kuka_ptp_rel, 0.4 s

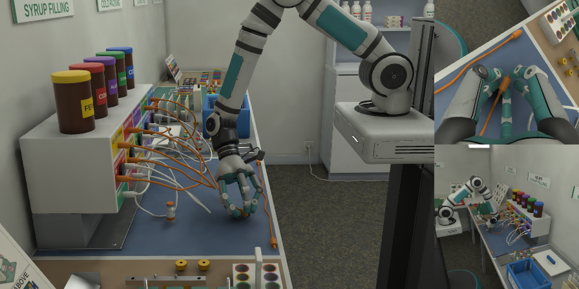R joints -1 45 116 54 52 -48, 452 165 835, -23 64 -74, 97 11 -21, 27, tips 0 -22 146, 20 -6 146, 13 18 147, -13 18 146, -21 -7 147. Torso joints 697. Base. Camera 496 1192 1375, 2 -94 -33, -100 -2 -2

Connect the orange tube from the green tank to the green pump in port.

PTP_REL {A1 6.14, A2 7.04, A3 -3.66, A4 6.12, A5 12.34, A6 -6.92}
GRIP(21.1)
SET_thumb({thumb_x 0.0, thumb_y 2.4, thumb_z -1.1})
SET_index({index_x -3.3, index_y 1.0, index_z -1.1})
SET_middle({middle_x -2.3, middle_y -3.5, middle_z -1.4})
SET_ring({ring_x 2.2, ring_y -3.1, ring_z -1.1})
SET_little({little_x 5.4, little_y 2.1, little_z -2.1})
